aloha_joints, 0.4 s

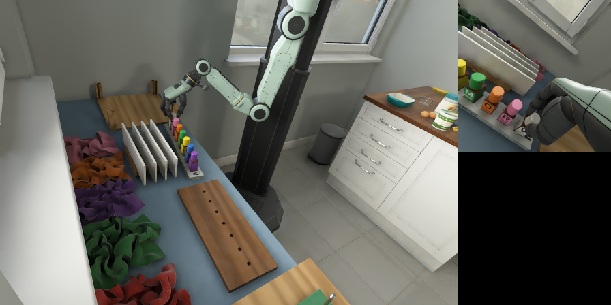R joints 69 1 124 16 -89 -20, 312 -395 97, 3 -1 -100, 73 -69 3, 18, tips 18 34 148, 32 68 150, 7 73 150, -14 52 67. Torso joints 630. Base. Camera 1262 152 709, -79 -20 -58, -36 92 17
[1.203, 0.012, 2.171, 0.276, -1.560, -0.355, 0.15, 0.018, 0.034, 0.148, 0.032, 0.068, 0.150, 0.007, 0.073, 0.150, -0.014, 0.052, 0.067, 0.630, 0.000, 0.000, 0.000]

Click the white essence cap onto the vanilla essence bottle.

[1.203, 0.016, 2.173, 0.277, -1.567, -0.353, 0.25, 0.019, 0.028, 0.148, 0.032, 0.078, 0.149, 0.007, 0.082, 0.149, -0.014, 0.051, 0.070, 0.630, 0.000, 0.000, 0.000]
